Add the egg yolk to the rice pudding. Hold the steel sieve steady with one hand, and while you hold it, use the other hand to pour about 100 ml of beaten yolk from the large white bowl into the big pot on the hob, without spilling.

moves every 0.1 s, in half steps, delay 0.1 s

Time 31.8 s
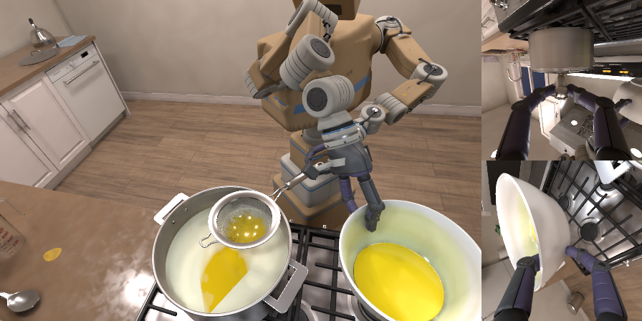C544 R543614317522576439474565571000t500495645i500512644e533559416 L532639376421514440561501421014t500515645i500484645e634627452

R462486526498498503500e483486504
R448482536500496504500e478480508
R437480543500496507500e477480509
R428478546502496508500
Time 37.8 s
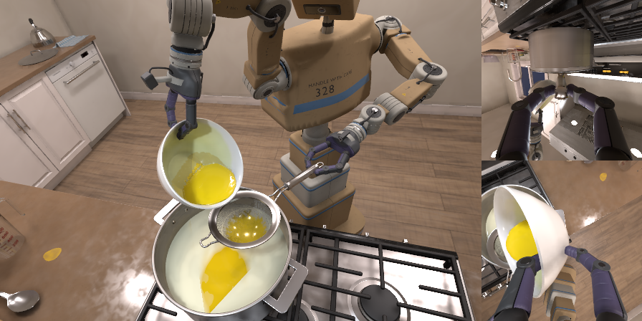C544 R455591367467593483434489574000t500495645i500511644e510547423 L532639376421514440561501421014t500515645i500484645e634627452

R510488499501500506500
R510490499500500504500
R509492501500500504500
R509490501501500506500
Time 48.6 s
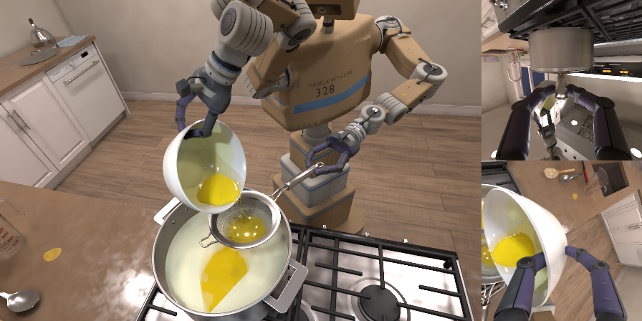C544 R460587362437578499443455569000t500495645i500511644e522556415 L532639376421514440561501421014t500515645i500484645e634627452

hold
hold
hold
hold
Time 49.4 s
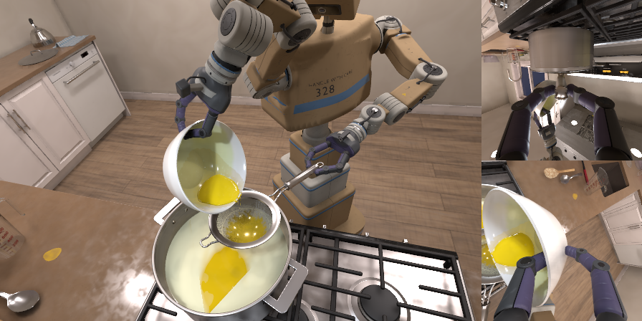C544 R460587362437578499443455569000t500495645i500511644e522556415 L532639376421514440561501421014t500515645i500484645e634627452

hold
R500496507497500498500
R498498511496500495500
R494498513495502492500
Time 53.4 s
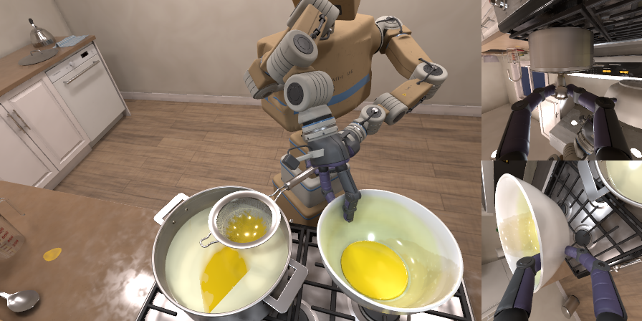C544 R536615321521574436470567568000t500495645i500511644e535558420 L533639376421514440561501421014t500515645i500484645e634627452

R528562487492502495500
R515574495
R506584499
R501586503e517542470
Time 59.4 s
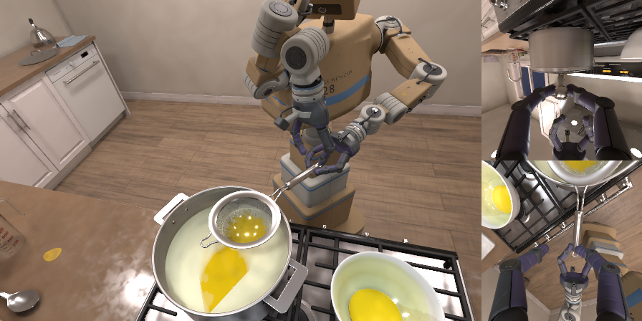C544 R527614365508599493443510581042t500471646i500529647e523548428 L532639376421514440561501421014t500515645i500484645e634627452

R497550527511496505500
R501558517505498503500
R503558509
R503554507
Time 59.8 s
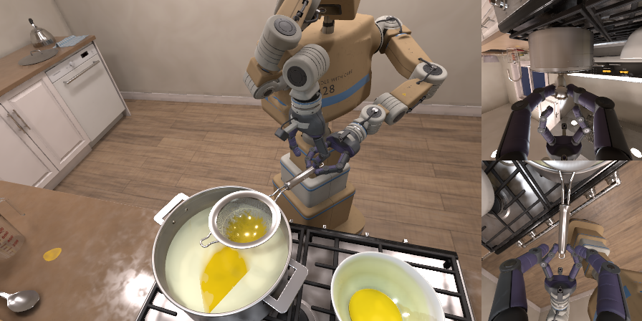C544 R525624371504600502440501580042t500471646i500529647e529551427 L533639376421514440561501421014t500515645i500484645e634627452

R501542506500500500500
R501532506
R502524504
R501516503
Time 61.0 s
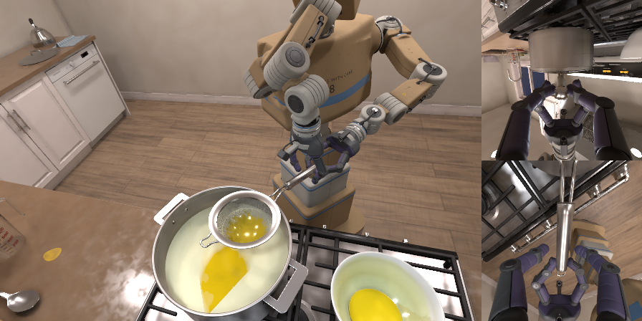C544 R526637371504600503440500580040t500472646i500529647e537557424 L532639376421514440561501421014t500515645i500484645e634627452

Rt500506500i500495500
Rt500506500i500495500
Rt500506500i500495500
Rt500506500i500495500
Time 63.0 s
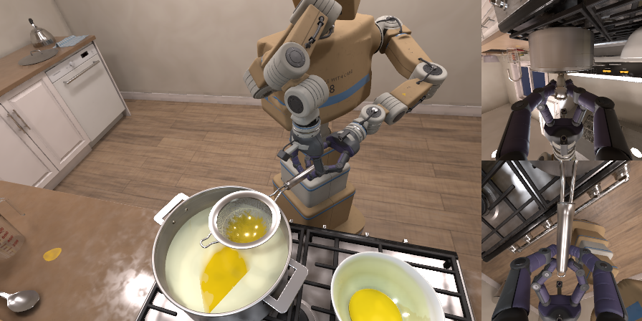C544 R526638371504600503440500580014t500487645i500517646e537557424 L532639376421514440561501421014t500514645i500484645e634627452

Lt500501500i500501500
Lt500502500i500498500
Lt500504500i500497500
Lt500511500i500491500
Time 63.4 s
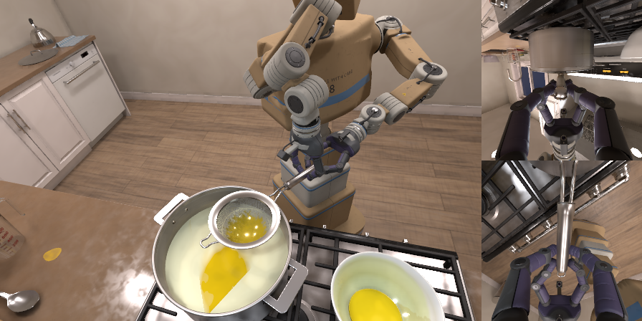C544 R526638371504600503440500580013t500487645i500517646e537557424 L532639376421514440561501421018t500516645i500481646e634627452

Lt500519501i500480500
Li500482500
Lt500510500i500490500
Li500498500
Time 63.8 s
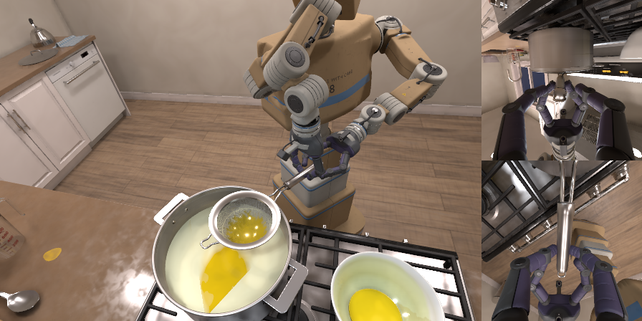C544 R526637371504600503440500580013t500487645i500517646e537557424 L533639376421514440561501421050t500533646i500466647e634627452

hold
hold
hold
L508494510
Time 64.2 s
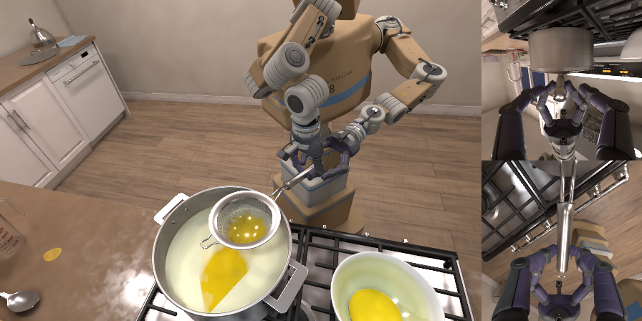C544 R526637371504600503440500580013t500487645i500517646e537557424 L532639376421514440561501421056t500536646i500464646e634627452

L518494516
L533492526
L542490534
R498498503500496500500 L549486539e561490513
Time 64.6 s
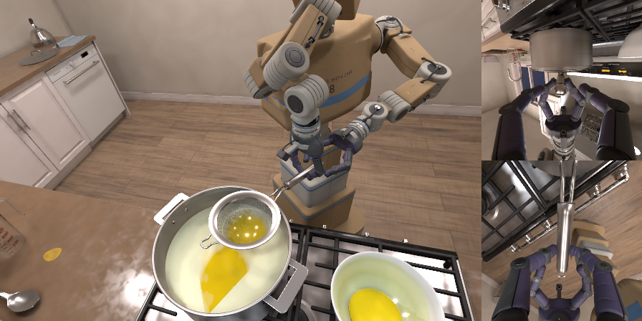C544 R526637371504600503440500580013t500487645i500517646e537557424 L536638379421514440561501421056t500536646i500464646e639627452

R492500505500492500500 L550482541
R483502504500486500500 L551476542
R477504502498482499500 L551470542
R473506502498480499500 L553464543
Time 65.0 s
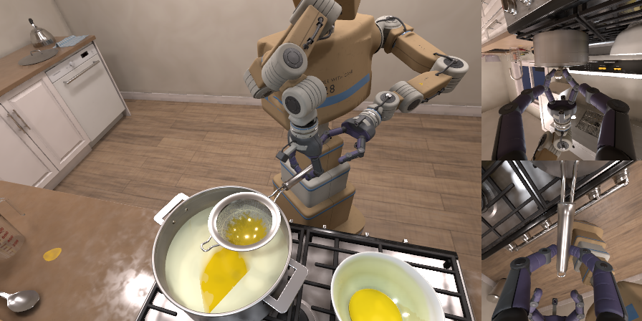C544 R524638371504600504435500576013t500487645i500517646e536557423 L547635387422514439561501421056t500536646i500464646e652625456

R473506502499478502500 L553460543
R473506502499478502500 L551460542
R474506500500478500500 L549462539
R481506497500478500500 L535472530
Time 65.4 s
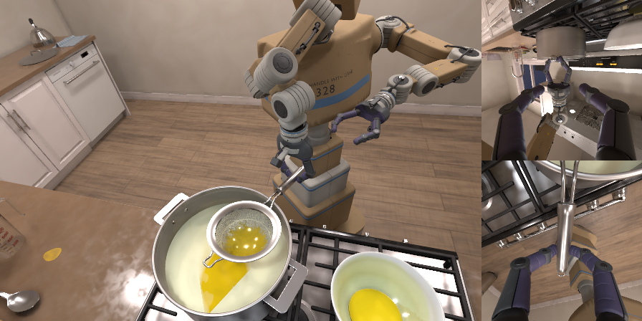C544 R518640371503600504424500565013t500487645i500517646e536558420 L558627396422514440561501421056t500536646i500464647e665621462

R487504494500478500500 L523482520
R494500491500480500500 L512490510
R498494492499482502500
R500486496499488502500e487492499
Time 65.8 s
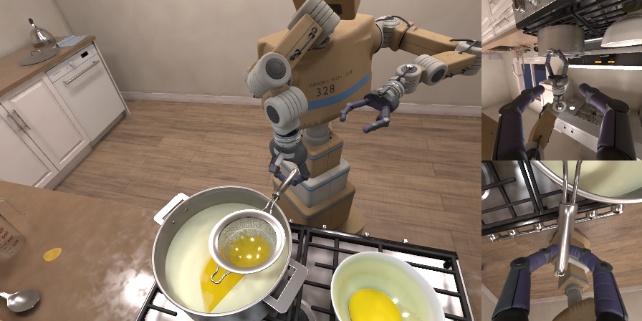C544 R515641369503600504414500552013t500487645i500517646e534560417 L564623400421514440561501421056t500536646i500464647e671618465

R500476500500494500500e481484504
R498472503500496500500e480484506
R496472502500496500500t500529483i500456471e480486506
R492476497500496500500e479492499
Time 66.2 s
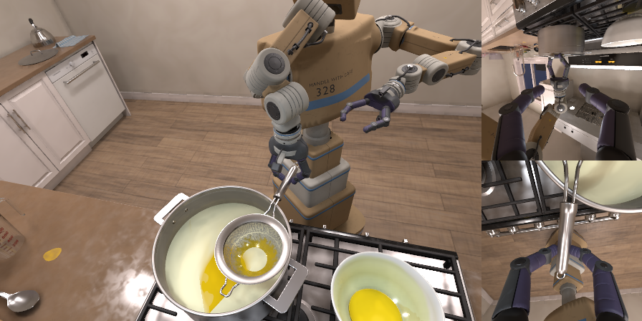C544 R514637368502600505411500546013t500487645i500518646e531557418 L564623400421514440561501421056t500536646i500464647e671618465

R487482494500496500500e481496493
R482490491500494500500
R479498489499492502500
R480506490499494502500
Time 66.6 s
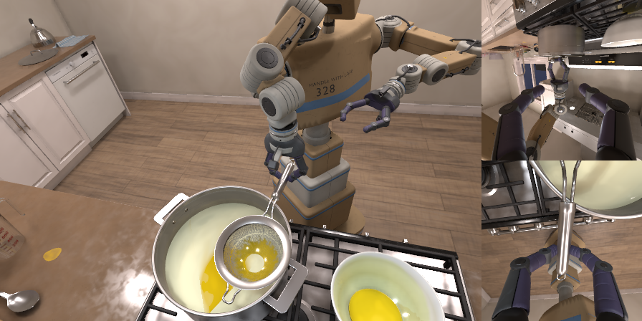C544 R512634366503600505410500543013t500487645i500517646e527555417 L564623400421514440561501421056t500536646i500464647e671618465

R483508494499494502500
R482508495497494501500
R482504495497494501500
R480498494499492502500
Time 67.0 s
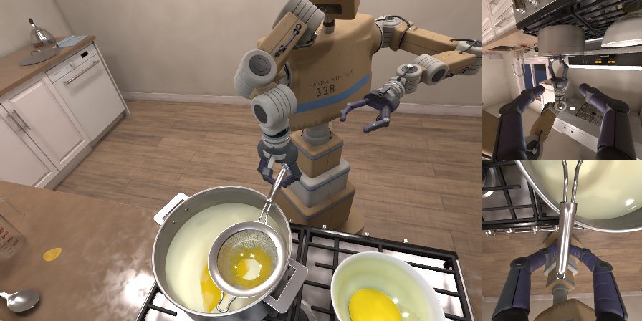C544 R507636364502600505408500539013t500487645i500517646e525557414 L564623400421514440561501421056t500536646i500464647e671618465

R478492493499492502500
R475490494500492500500
R473490494498492499500
R471494493497492501500
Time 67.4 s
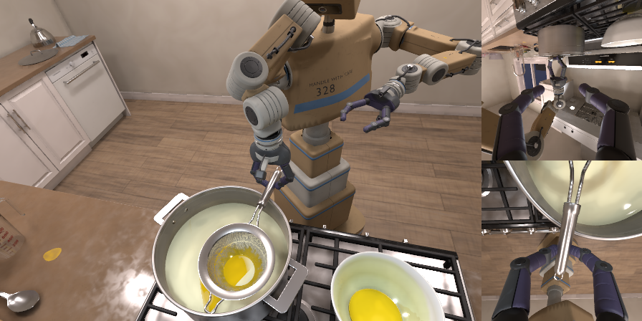C544 R503635363502600505406500535013t500487645i500518646e522557412 L564623401421514440561501421056t500536646i500464647e671618465

R469496489497492501500
R466500486499492502500
R469504492500492500500t500521487i500469479
R480500501
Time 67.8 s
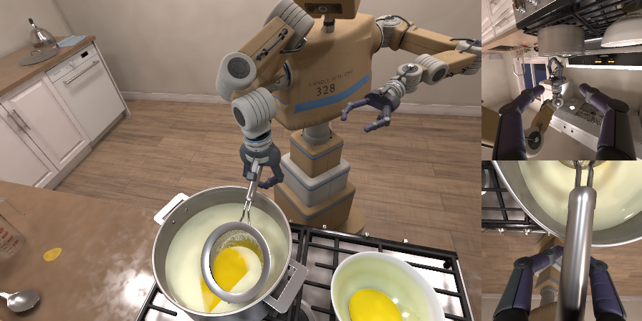C544 R497635361501600505404500530000t500496641i500506641e518558410 L564623400421514440561501421056t500536646i500464647e671618465

R491496506t500495504i500505505
Rt500495505i500504505
Rt500497504i500503504
Rt500502501i500498501
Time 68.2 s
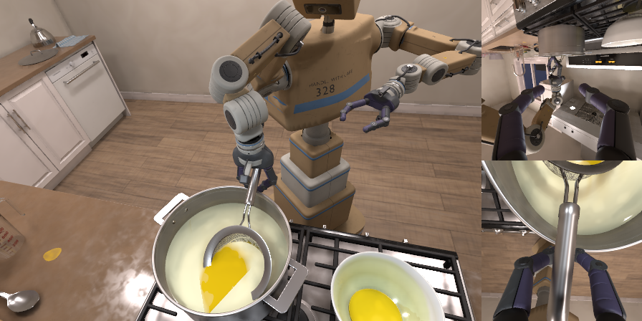C544 R494636361501600504404500528000t500493645i500508645e517558409 L564623401421514440561501421056t500536646i500464647e671618465

Rt500502500i500498500
Rt500485500i500513500
Rt500479500i500522500
Rt500479500i500520500
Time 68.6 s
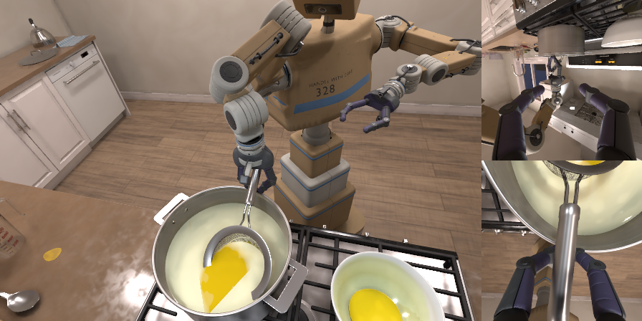C544 R494636361501600505404500528003t500490646i500510647e517558409 L564623400421514440561501421056t500536646i500464647e671618465

hold
hold
hold
hold
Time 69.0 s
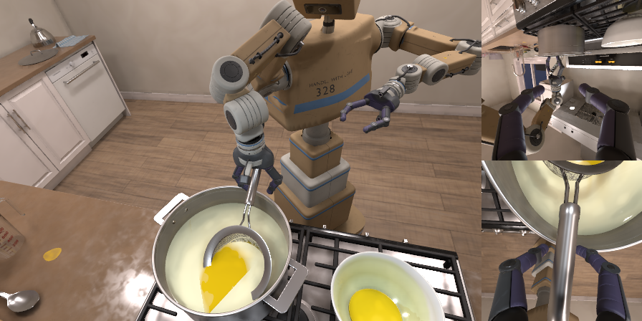C544 R494636361501600505404500528043t500470646i500529647e517558409 L564623400421514440561501421056t500536646i500464647e671618465

hold
hold
hold
hold
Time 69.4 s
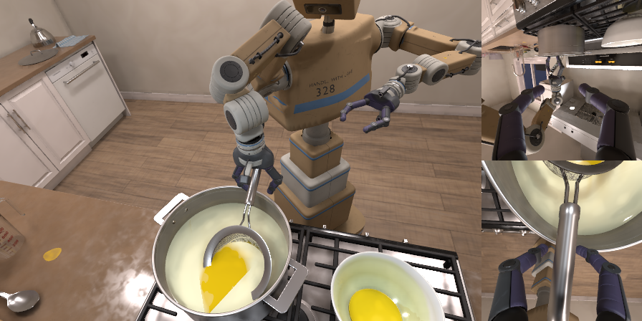C544 R494636361501600505404500528044t500469646i500530647e517558409 L564623400421514440561501421056t500536646i500464647e671618465

hold
hold
hold
R500494504
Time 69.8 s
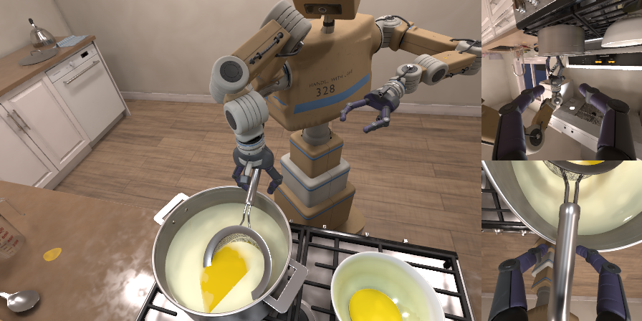C544 R494636361501600505404500528044t500469646i500530647e517558409 L564623400421514440561501421056t500536646i500464646e671618465

R500492504501500498500
R501486506504502498500
R501480506504504498500
R501474506505506496500e460486507
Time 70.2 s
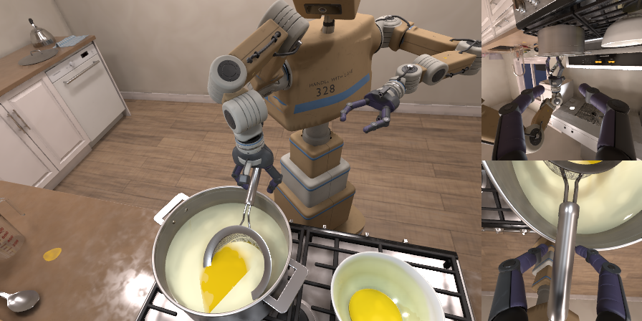C544 R494634361502600506404501528044t500469646i500530647e515558409 L564623400421514440561501421056t500536646i500464647e671618465

R503470507508506495500e447484509
R502470508509506494500
R502470508509506494500
R503468507508504495500
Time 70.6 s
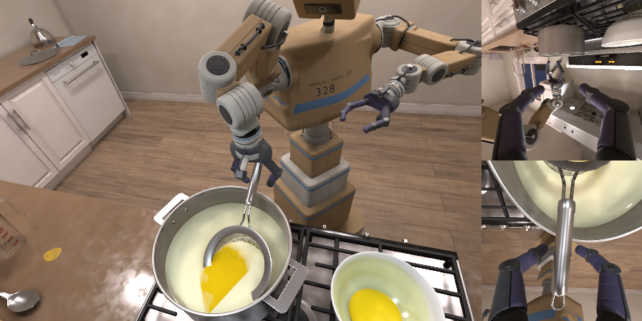C544 R494629362506599511406502533044t500469646i500530647e506554411 L564623400421514440561501421056t500536646i500464647e671618465

R503468507508504495500
R502472508508506495500
R500474507508506495500
R501480506505504496500
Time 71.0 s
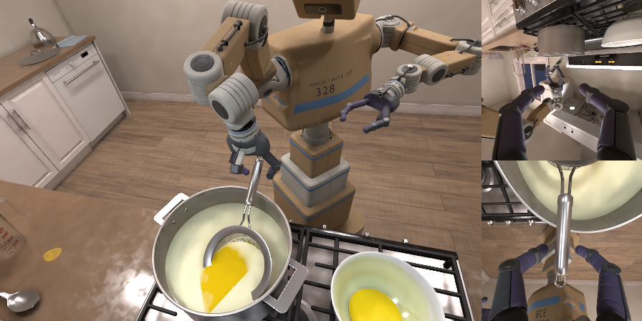C544 R495623363510598516407503537044t500469646i500530647e494554412 L564623400421514440561501421056t500536646i500464647e671618465

R501486506502502497500
hold
hold
hold
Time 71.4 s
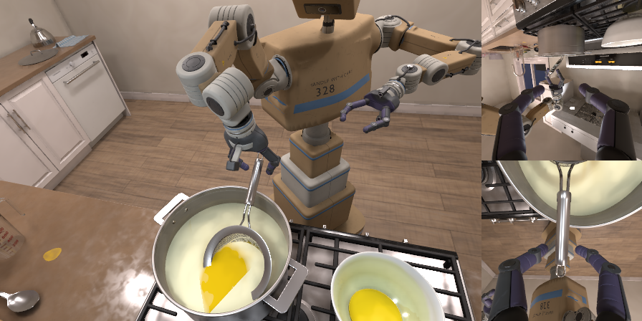C544 R495620363513597518408505539044t500469646i500530647e489555413 L564623400421514440561501421056t500536646i500464647e671618465

hold
hold
R501498506
hold
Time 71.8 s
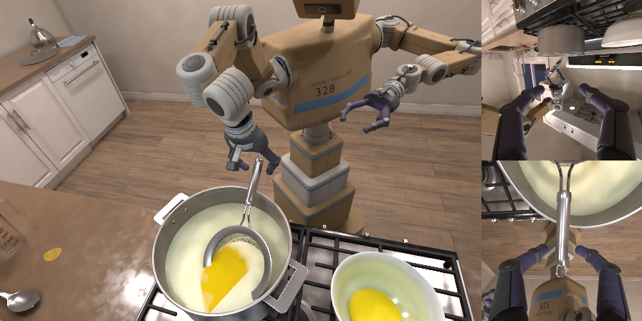C544 R495620363513597519408505538044t500469646i500530647e489555413 L564623400421514440561501421056t500536646i500464647e671618465

hold
R501498503t500502500i500499500
R501496503t500505500i500495500
R499494502t500505500
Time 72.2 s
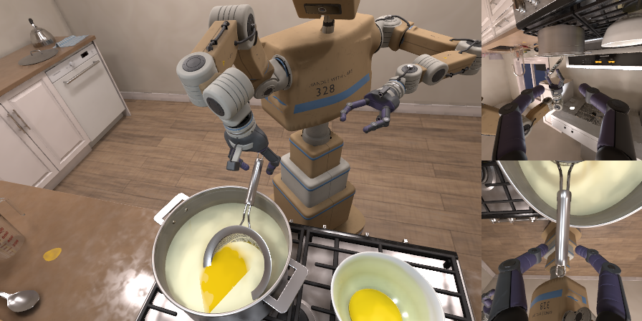C544 R495620363513597519408505538044t500470646i500530647e489555413 L564623400421514440561501421056t500536646i500464647e671618465

Rt500505500i500495500
Rt500505500i500495500
R502496504t500505500i500495500
Rt500505500i500495500
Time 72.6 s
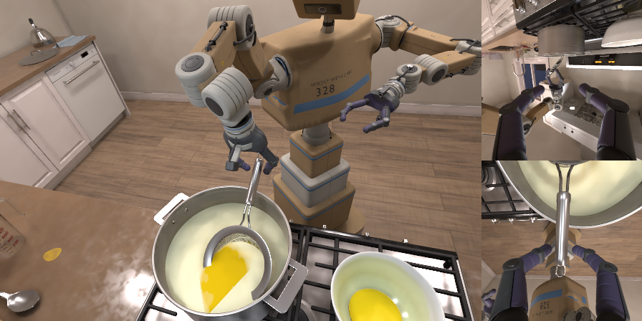C544 R494620363513597519408505539031t500476646i500524647e488555413 L564623400421514440561501421056t500536646i500464647e671618465

Rt500505500i500495500
Rt500505500i500495500
Rt500505500i500495500
Rt500501500i500495500
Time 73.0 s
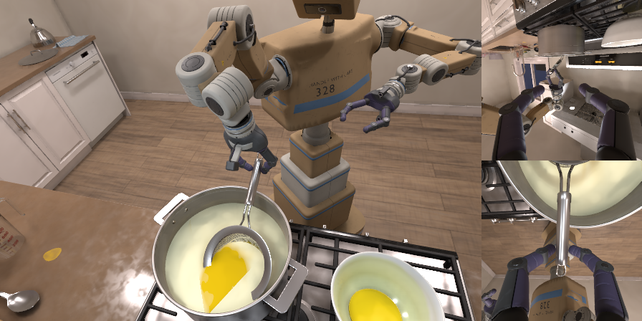C544 R495619363513597519408505538020t500482646i500519647e488555413 L564623400421514440561501421056t500536646i500464647e671618465

Rt500512495i500483493
Rt500523488i500467482
Rt500532480i500457470
Rt500531482i500458472
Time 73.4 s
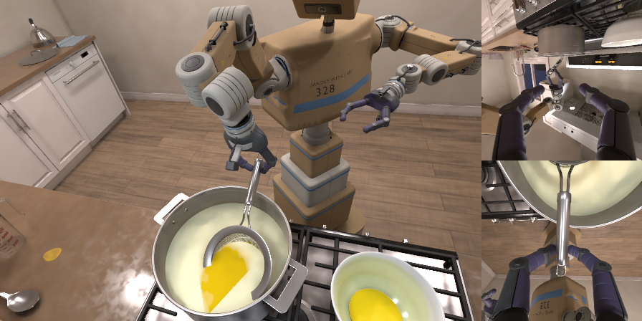C544 R495620363513597519408505538015t500484646i500516646e488555413 L564623400421514440561501421056t500536646i500464647e671618465

Rt500531482i500457471
hold
hold
hold
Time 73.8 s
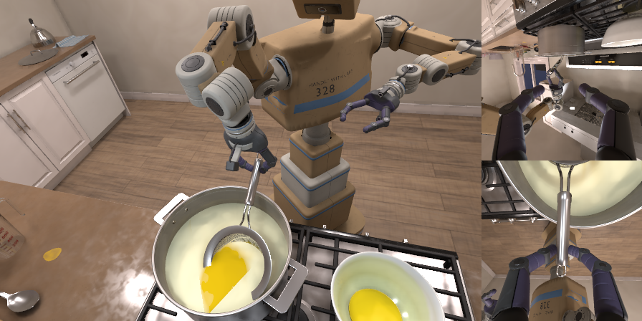C544 R495620363513597519408505538014t500485645i500516646e488555413 L564623400421514440561501421056t500536646i500464647e671618465

R501496506
hold
hold
R505496508
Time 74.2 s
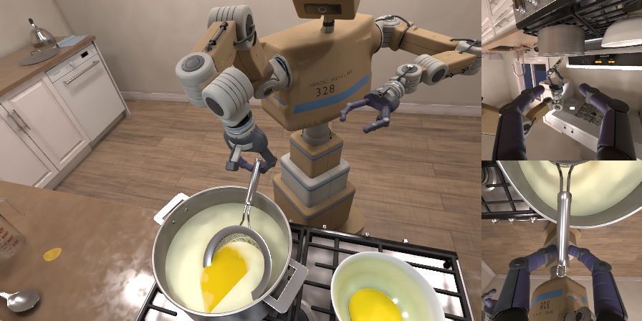C544 R495620363513597519408505538014t500485645i500516646e488555413 L564623400421514440561501421056t500536646i500464647e671618465

R507498507502502501500
R511502509502504501500
R514504511500504500500
R517506511499504502500
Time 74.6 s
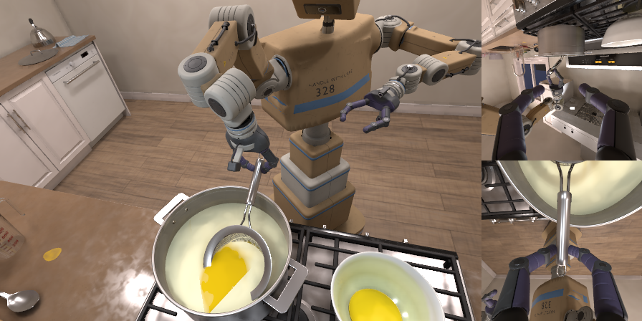C544 R496620363513597519408504540014t500485645i500516646e490554413 L564623400421514440561501421056t500536646i500464647e671618465

R519508512499506502500
R521508511499508502500
R521510511500506500500
R520510513502506501500
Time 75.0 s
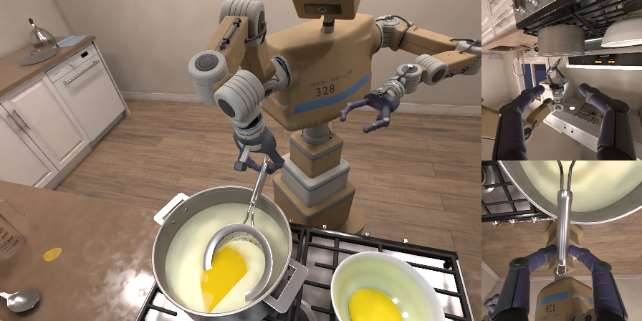C544 R500623364512598518410503544014t500485645i500516646e496553414 L564623400421514440561501421056t500536646i500464647e671618465

R520510513501506503500
R520508513499506502500
R520508513500506500500
R521508511500506500500
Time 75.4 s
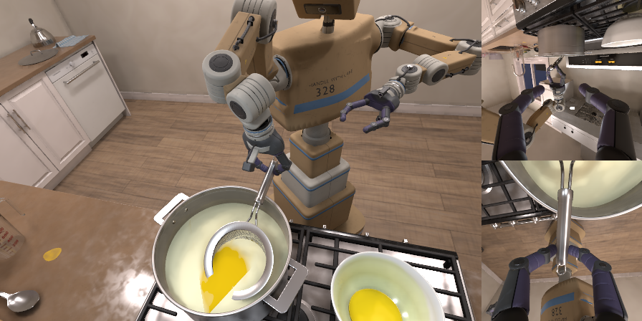C544 R504626366511598518412502548014t500485645i500516646e502552415 L564623400421514440561501421056t500536646i500464647e671618465

R521510511500506500500
R520510513502506501500
R519510512501506503500
R517508511499504502500e528508494
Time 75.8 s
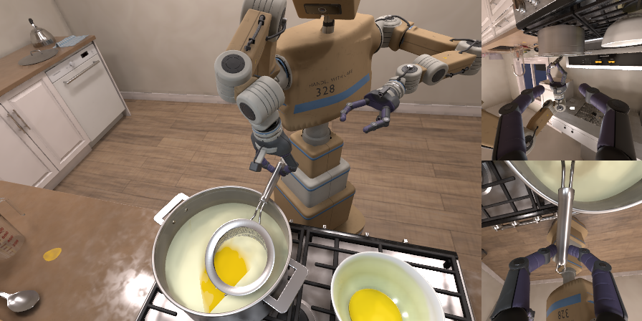C544 R508628368511598518415500552014t500486645i500516646e507552416 L564623400421514440561501421056t500536646i500464647e671618465

R514508511496502502500e530508493
R511508509496502502500e530506498
R506508509496502502500
R506512509493500503500
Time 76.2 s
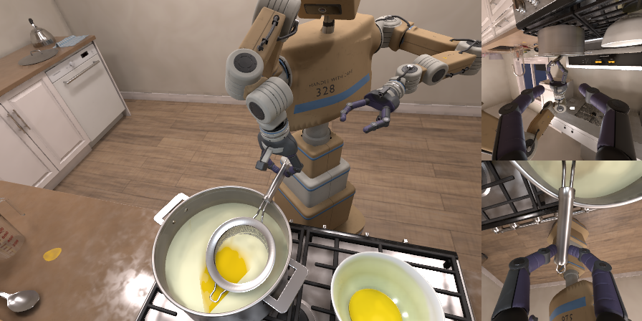C544 R510630369509598515416500554014t500486645i500516646e514552416 L564623400421514440561501421056t500536646i500464647e671618465

R506514509493498503500
R505512508495498504500t500529484
R501510506495500504500
R500510504493498503500
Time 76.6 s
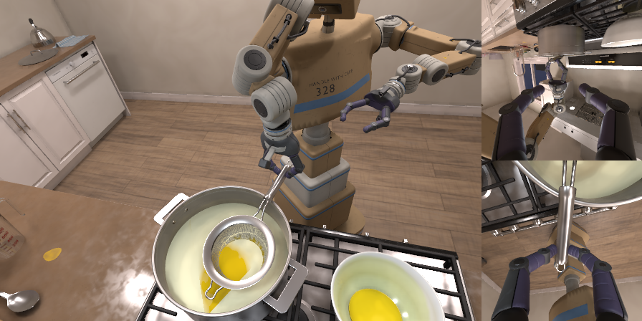C544 R511633369507599510416500554014t500486645i500516646e521553418 L564623400421514440561501421056t500536646i500464647e671618465

R500510504495498504500
R501510506496498502500
R500510504496498502500
R500508504
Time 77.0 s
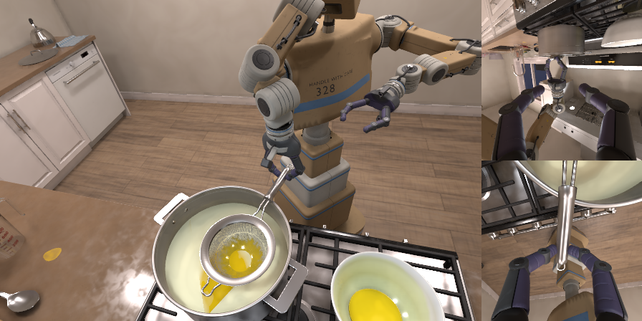C544 R511635370504600506415500553014t500486645i500516646e527554420 L564623400421514440561501421056t500536646i500464647e671618465

R500508504497498501500
hold
R500502504
R499502502500500500500
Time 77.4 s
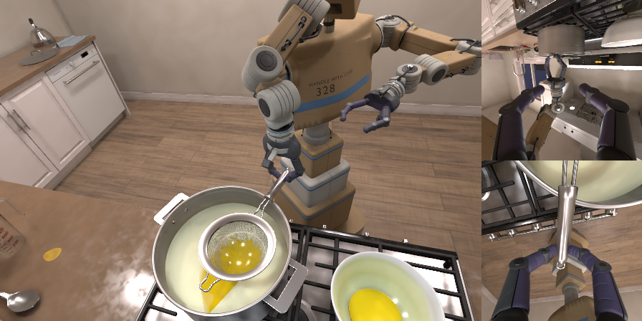C544 R511637370503600504415500552014t500486645i500516646e529554420 L564623400421514440561501421056t500536646i500464647e671618465

hold
hold
hold
hold
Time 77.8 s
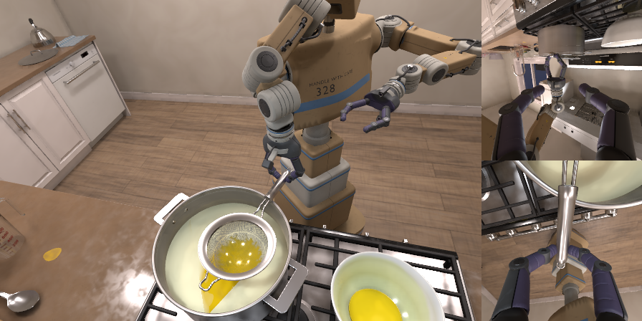C544 R511637370503600504415500552014t500486645i500516646e530555420 L564623400421514440561501421056t500536646i500464647e671618465

hold
hold
hold
hold
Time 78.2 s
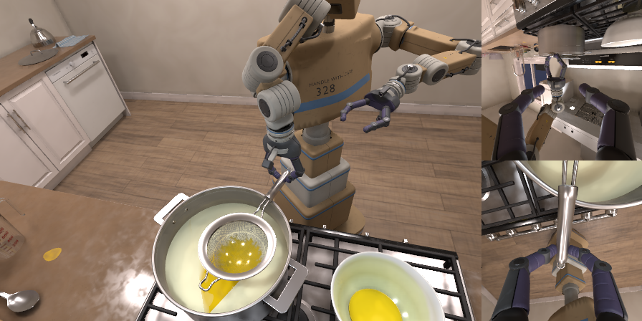C544 R511637370503600504415500552014t500486645i500516646e530555420 L564623400421514440561501421056t500536646i500464647e671618465

hold
hold
hold
hold
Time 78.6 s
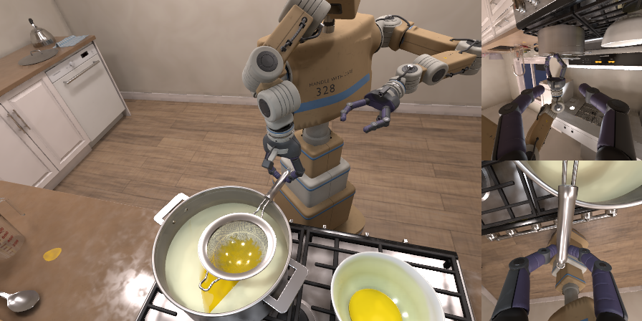C544 R511637370503600504415500552014t500486645i500516646e530555420 L564623400421514440561501421056t500536646i500464647e671618465

hold
hold
hold
hold
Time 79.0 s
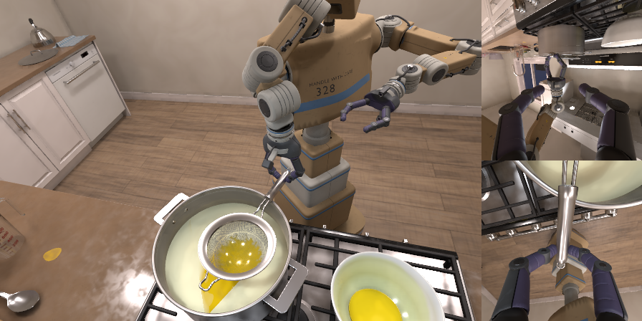C544 R511637370503600504415500552014t500486645i500516646e530555420 L564623400421514440561501421056t500536646i500464647e671618465

hold
hold
hold
Ri500456470
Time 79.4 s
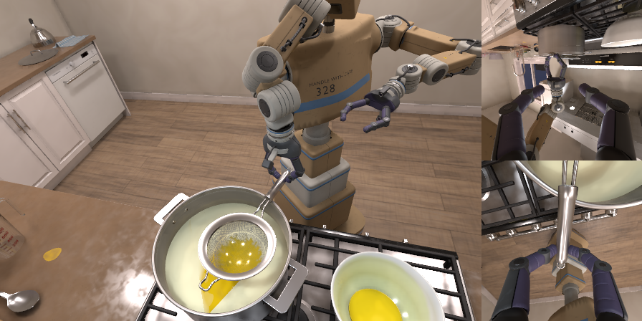C544 R511637370503600504415500552014t500486645i500516646e530555420 L564623400421514440561501421056t500536646i500464647e671618465

hold
hold
R498498503500498500500
R496498502500496500500
